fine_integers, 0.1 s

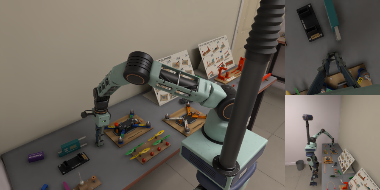R 521 317 31, 2 17 -99, 99 -12 0, 21. Base. Camera -277 664 833, 66 -54 -53, -64 -77 -1
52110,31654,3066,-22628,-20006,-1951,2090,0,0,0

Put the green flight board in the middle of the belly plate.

52012,31353,6266,-22474,-20238,-2038,1602,-5,22,0
